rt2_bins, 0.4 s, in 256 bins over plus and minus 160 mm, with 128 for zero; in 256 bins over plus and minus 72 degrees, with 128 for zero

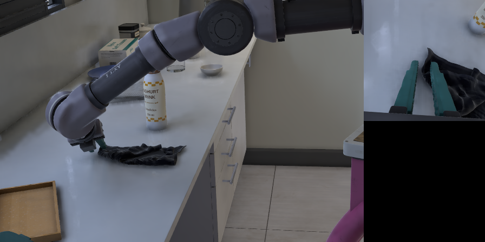R 1000 125 845, 42 -67 -61, -75 -63 18, 20. Camera -44 1128 1394, 57 -75 -33, -81 -59 -6

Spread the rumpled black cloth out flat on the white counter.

0 130 129 141 128 128 129 142
